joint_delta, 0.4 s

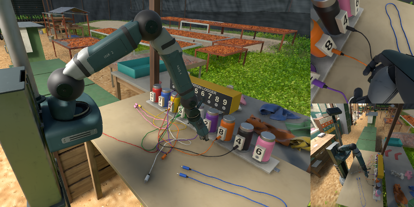R joints 14 52 104 4 84, 615 -107 961, 37 52 -77, 8 -84 -54, 21, tips 17 22 106, 17 72 108, 6 44 74. Torso joints 820. Base. Camera 5 -672 1540, 46 76 -46, 85 -52 0

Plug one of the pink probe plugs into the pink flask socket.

R441400719343445499t500500501i500500500m500500500 B500500500
